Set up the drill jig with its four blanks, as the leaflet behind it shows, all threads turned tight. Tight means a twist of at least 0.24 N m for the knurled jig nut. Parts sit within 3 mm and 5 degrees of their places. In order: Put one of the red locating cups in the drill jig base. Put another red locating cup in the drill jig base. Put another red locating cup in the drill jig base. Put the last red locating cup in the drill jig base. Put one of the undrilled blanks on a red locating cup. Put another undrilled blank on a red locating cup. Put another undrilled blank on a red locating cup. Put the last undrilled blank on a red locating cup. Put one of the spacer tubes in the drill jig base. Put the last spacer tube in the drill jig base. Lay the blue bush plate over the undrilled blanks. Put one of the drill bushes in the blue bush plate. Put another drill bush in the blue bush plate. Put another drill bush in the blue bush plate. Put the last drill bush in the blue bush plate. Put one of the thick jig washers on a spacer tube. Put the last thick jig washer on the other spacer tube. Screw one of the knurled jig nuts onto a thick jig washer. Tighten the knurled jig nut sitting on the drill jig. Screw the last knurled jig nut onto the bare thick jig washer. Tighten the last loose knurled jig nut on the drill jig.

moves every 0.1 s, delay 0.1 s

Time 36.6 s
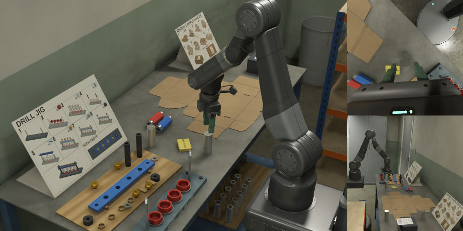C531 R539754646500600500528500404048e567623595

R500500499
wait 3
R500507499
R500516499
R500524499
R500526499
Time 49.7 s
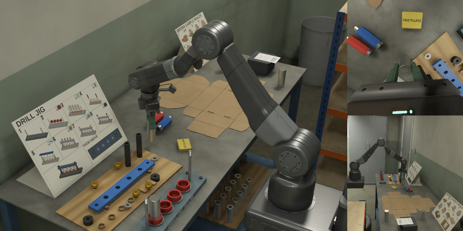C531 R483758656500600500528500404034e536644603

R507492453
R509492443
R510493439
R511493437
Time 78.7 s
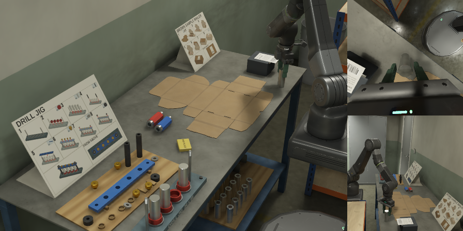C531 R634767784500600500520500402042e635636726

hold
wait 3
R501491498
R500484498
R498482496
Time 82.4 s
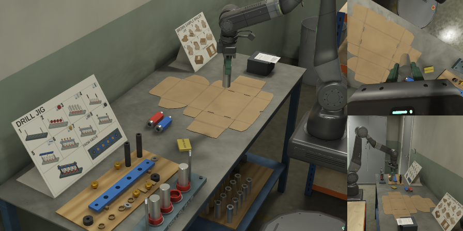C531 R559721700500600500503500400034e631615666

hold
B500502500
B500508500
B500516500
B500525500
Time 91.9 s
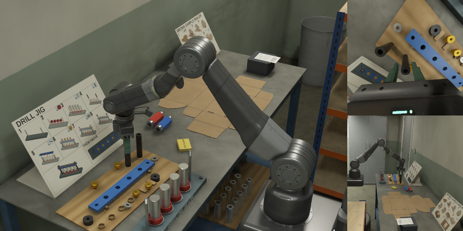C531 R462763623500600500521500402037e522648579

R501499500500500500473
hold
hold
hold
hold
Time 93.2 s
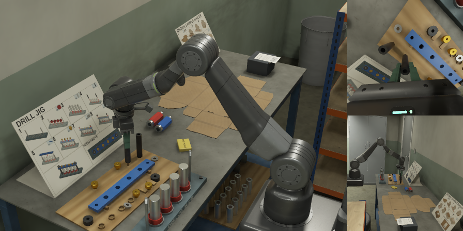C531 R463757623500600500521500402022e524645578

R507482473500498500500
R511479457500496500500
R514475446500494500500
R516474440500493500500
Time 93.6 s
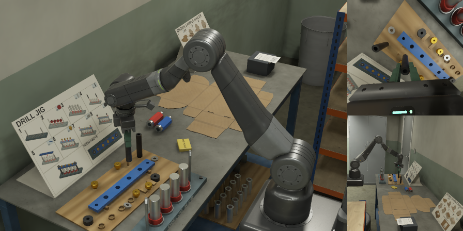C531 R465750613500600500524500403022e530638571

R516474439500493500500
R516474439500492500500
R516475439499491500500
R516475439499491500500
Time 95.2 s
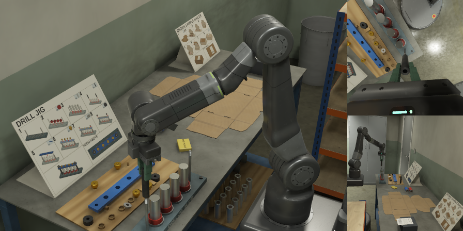C531 R486724536499600500553501415022e565617539

R501499500
R500500500
R500503500
R501507501
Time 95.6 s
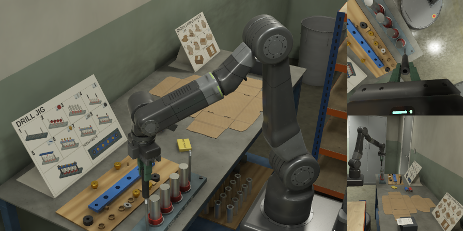C531 R485724535499600500553501415022e565617539

R501508501
R501505501
R501502500499500500500
hold
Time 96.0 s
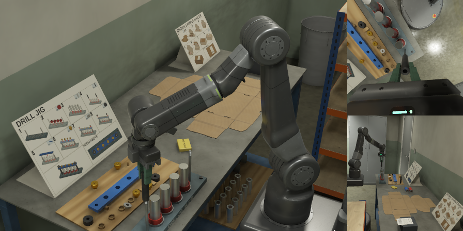C531 R485727536499600500553501415022e563618538

R501499501500500500500
hold
R501500500
R501508500
R501518500
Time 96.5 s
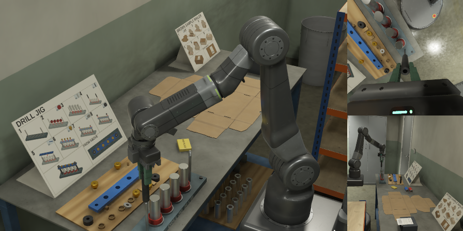C531 R485728536500600500553500415022e563618538

R501530501
R501538501
R501544501
R501541500
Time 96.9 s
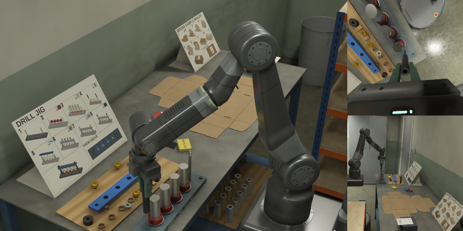C531 R485742536500600500553500415022e556620537

R502537500
R501531500
R501521501
R501512501
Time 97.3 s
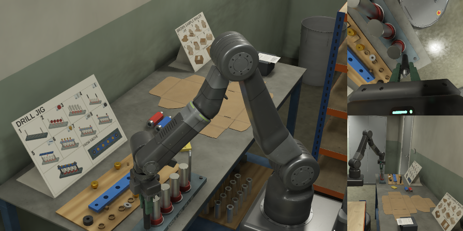C531 R485758536500600500553500415022e544626534

hold
R501500500
hold
hold
hold
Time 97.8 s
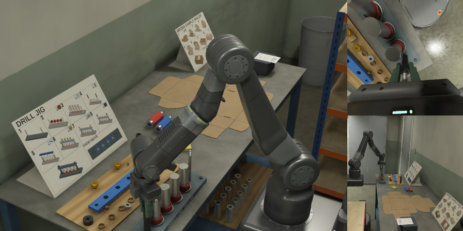C531 R485760536500600500553500415022e542628533

hold
R502498501
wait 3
R501499501500500500510
R501499501500500500508
hold
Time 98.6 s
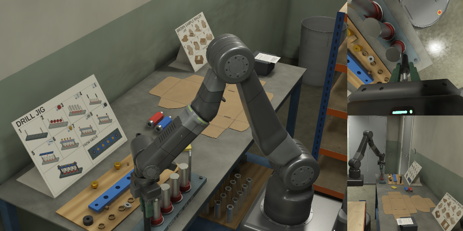C531 R485760536500600500553500415022e542627533

hold
hold
hold
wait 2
R501490500
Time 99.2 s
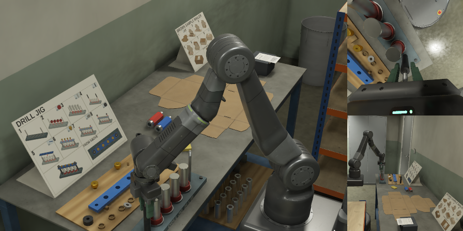C531 R486760536500600500553500415030e542627533

R501478500
R501468501
R501464502
R501468505
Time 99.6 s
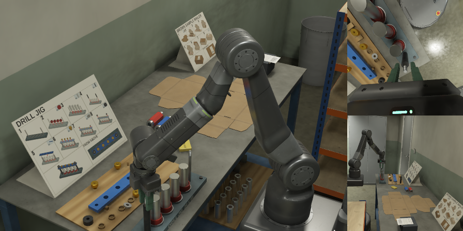C531 R485750536499600500553500415030e548624535

R500476510
R498485526
R496491543500500500506
R494497557
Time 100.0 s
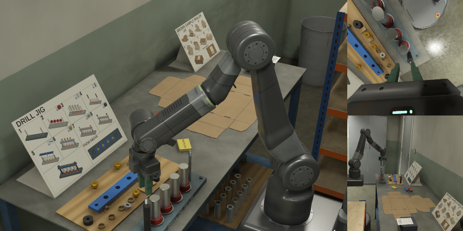C531 R485741544499600500553500415030e554621539

R494500563
R494502565
R493503565
R493504566
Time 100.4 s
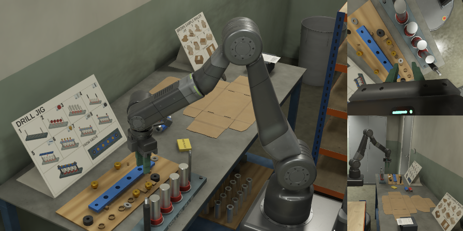C531 R481741570500600499553500415036e550622548

R493504566
R493504566
R493505565
R493505565
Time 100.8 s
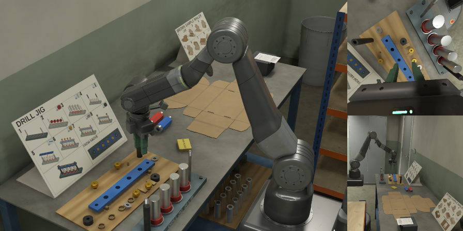C531 R478743598500600499553500415036e543627561

R493505564
R494505561
R494506556
R495507546
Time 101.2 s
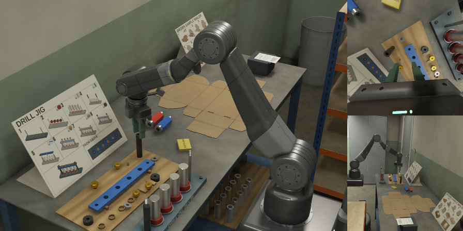C531 R474745625500600499553500415036e536635575

R497507534
R499508519
R500508508
R500505502
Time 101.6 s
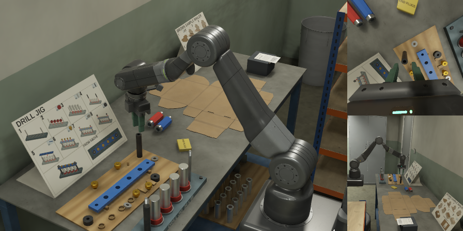C531 R473749638500600500553500415036e532642584

hold
hold
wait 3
R500500498
hold
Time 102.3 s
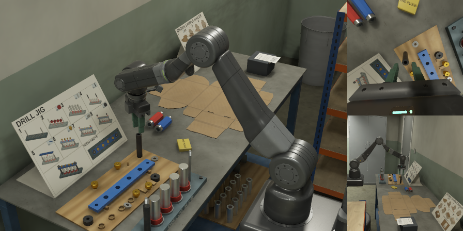C531 R473750638499600500553500415036e531642585

hold
hold
R501506499
R501514499
R501522499500500499500
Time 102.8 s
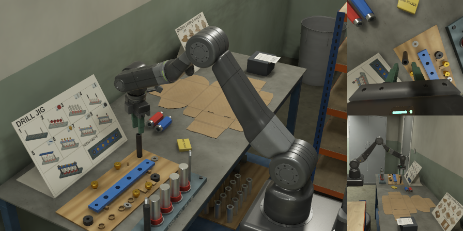C531 R472751638499600500553500415036e531643585

R501525500
R501521499
R501514499
R501506499
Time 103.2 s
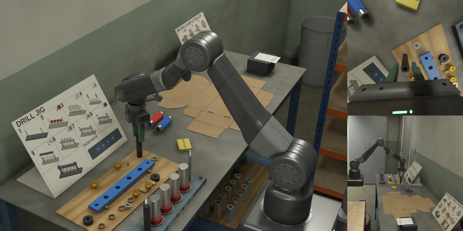C531 R472761638500600500553500415036e527647587

hold
hold
R500499500500500500473
hold
hold
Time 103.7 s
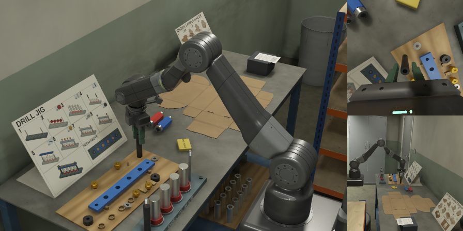C531 R472762638500600500553500415036e526648587

hold
R501499499
hold
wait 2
R501491499
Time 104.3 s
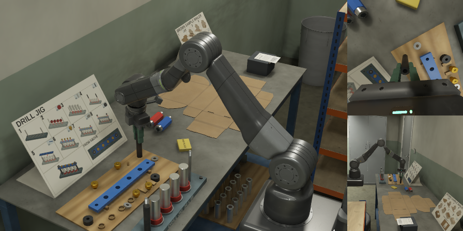C531 R472762638500600500553500415020e526648587

R501482499
R501479499
R502481498
R508482493
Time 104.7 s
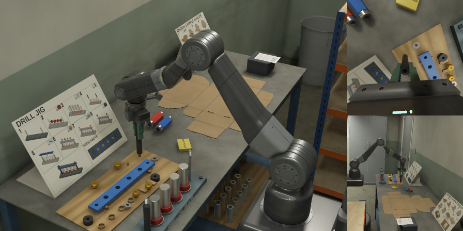C531 R472757638500600500553500415020e528645586

R515481487
R526477478
R533472470
R539469465
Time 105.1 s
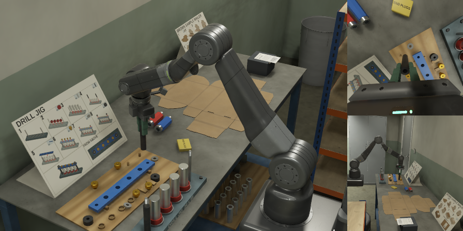C531 R479749632500600500553500415020e535638581

R541468464500500500500
R541468464
R541469463
R541470464
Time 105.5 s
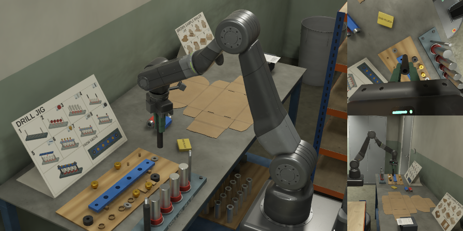C531 R495736618500600500553501415020e553624569

R541471465
R537475468
R532480472
R524487479
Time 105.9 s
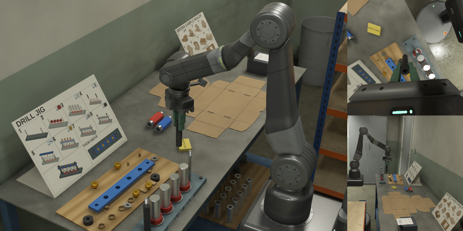C531 R512725603500600500553501415020e574615557

R516493485
R509501492
R503506497
R500505499
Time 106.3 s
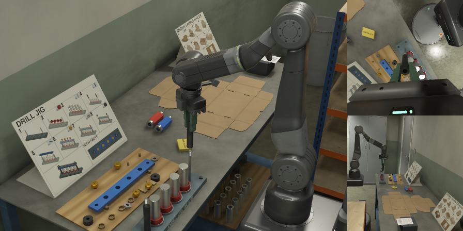C531 R520722597500600500553500415020e583613552

R500501500
hold
hold
hold
hold
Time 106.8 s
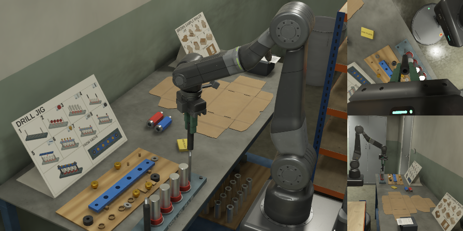C531 R520724597500600500553500415020e583613552

hold
R500500500
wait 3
R501503500
R501507500
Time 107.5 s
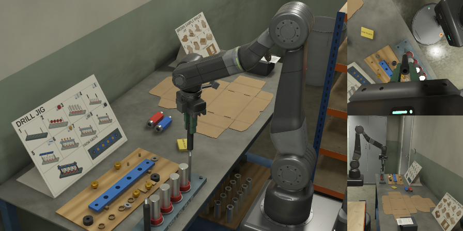C531 R520724597500600500553500415020e582613553

R500508500
R500506500
hold
hold
